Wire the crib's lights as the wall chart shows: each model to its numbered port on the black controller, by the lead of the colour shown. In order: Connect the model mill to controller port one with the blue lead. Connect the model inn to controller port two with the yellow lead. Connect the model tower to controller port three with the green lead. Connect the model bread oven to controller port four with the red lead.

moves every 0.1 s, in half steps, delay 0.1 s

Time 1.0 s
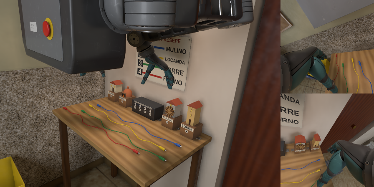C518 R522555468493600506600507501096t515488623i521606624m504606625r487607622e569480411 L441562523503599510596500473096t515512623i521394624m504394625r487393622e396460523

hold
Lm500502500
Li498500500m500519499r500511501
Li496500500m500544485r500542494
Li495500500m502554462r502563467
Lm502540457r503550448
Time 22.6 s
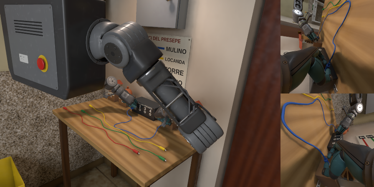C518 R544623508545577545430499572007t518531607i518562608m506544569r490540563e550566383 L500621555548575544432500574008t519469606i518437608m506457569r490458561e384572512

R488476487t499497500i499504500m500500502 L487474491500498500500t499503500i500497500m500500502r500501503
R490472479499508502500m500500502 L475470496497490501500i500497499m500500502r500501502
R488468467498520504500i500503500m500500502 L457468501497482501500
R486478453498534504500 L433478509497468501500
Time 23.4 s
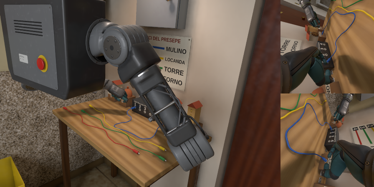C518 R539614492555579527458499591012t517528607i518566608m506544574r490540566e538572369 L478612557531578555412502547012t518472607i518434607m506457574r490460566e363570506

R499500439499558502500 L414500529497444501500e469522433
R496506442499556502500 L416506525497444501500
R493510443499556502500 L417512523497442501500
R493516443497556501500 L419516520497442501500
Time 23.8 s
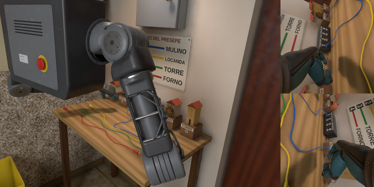C518 R540614480559581505494498600012t517528607i518566608m506544574r490540566e520580363 L461612563510579560401503512012t518472607i518434607m506457574r490460566e355575492

R493518443497556501500 L419518520497444501500
R492518445499556502500 L419518520497444501500
R492518445499556502500 L421518519497444501500e541532431
R492518445499554502500 L424518518497446501500
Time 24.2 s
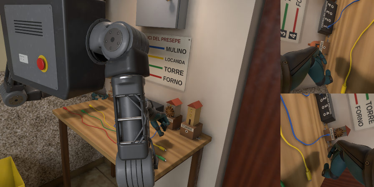C518 R538617466554582480536499593012t517528607i518566608m506544574r490540566e502584362 L442615568485581557405503471012t517472607i518434607m506457574r490460566e357581476

R494516450499548502500e454506511 L431518517497450501500
R496512464497536501500e479502510 L449514512496462503500
R497506479497522501500e496502507 L471510508499476502500
R498504490500510500500e500502504 L488504505499488502500
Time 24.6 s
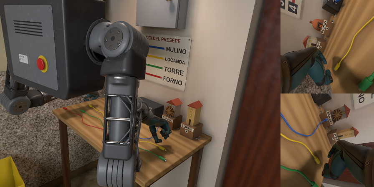C518 R536621453540582460570501572012t517528607i518566608m506544574r490540566e493585364 L424619572464582544424502435012t517472607i518434607m506457574r490460566e365585466

R499502497500504500500e501502503
L500500500500500500500
hold
hold
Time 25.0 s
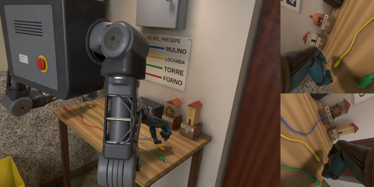C518 R535621451538582458573501568012t517528607i518566608m506544574r490540566e493585364 L422620572462582542428501431012t517472607i518434607m506457574r490460566e367586466

hold
hold
R497518510500496500500 L511518496500502500500
R496538518500492500500 L520536492500504500500
R496544518500492500500 L521544493500504500500
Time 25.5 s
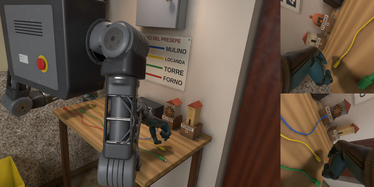C518 R535622452539582458572501569012t517528607i518566608m506544574r490540566e493586365 L423621572462582542427501432012t517472607i518434607m506457574r490460566e367586465

R496542513500494500500t500505500i500495500 L516542495500504500500t500495500i500505501
R498534508 L508534497
R499524502i500495500 L503522499i500505500
Ri500495500 L500510500i501506500
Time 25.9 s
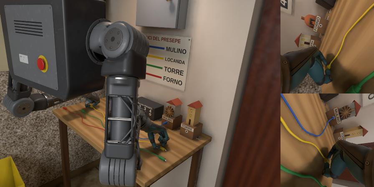C518 R534631455540582460569501572008t517530607i518564608m506544574r490540566e493586366 L426629571463582543425501433008t517470607i518436608m506457574r490460566e369587464

R500504500t500501500i500495500 Lt500499500i501505500
Rt500502500i500495500 Lt500498500i501505500
Ri501495500 Lt500502499i500501499
R496504496t501502498i501497498m500500499 L496506496t501495497i501506497m500500498r500499499
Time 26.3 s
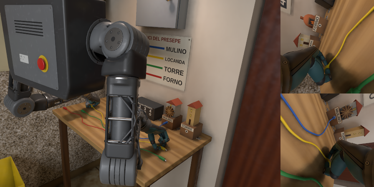C518 R535632456541582460569501572003t517533607i518559608m506544574r490540566e493586366 L427631571463582543425502433003t517467607i519442608m506457574r490460566e370587464

Rt502508495i502491495m500500497r500500498 Lt501488493i502511493m500500497r500500497
Rt502514491i503486491r500500497 Lt502484491i503515491m500500497
Rt502515491i503486491m500500497r500500497 L497504496t502485492m500500497r500500497
Rt502516491i503484491m500500497r500500497 Lt502484492i504516491m500500497r500500497
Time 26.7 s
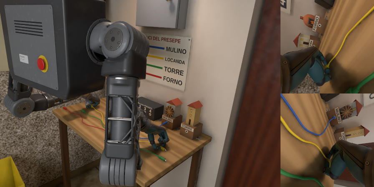C518 R535632456541582460569501572002t518534606i519558607m506544572r490540565e493586366 L427631571463582543425502433002t518466606i518442607m506457572r490460564e370587464

Rm500500497r500500497 Li503516491m500500497
Rm500500497 Lm500500497r500500497
Rm500500497r500501497
Lt501484491i503516490m500500497r500499497
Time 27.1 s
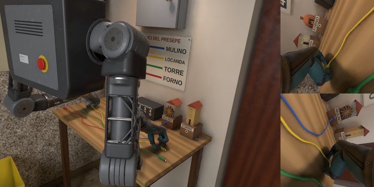C518 R535632456541582460569501572002t518534606i519558608m506544568r490540560e493586366 L427631571463582543425502433001t518466606i518443608m506457568r490460560e370587464

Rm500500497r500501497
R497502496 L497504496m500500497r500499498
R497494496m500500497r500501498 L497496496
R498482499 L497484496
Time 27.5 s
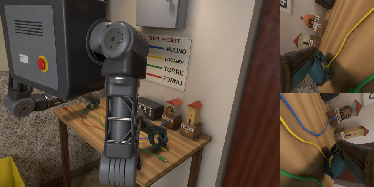C518 R535632456541582460569501572002t518534606i519557608m506544565r490541557e493586366 L427631571463582543425502433001t518466606i519443608m506456565r490459557e370587464

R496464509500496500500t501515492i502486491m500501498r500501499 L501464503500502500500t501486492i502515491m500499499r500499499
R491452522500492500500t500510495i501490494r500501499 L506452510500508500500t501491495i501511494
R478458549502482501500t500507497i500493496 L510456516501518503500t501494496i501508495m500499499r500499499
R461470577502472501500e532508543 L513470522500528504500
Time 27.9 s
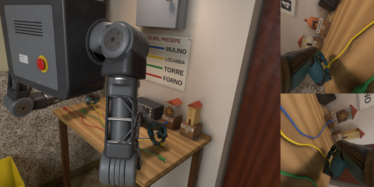C518 R534627457541582461568501573002t518534606i520557608m506545563r490543556e493586367 L427625571464582544424502434002t517466606i519443609m506456563r490458556e368586466

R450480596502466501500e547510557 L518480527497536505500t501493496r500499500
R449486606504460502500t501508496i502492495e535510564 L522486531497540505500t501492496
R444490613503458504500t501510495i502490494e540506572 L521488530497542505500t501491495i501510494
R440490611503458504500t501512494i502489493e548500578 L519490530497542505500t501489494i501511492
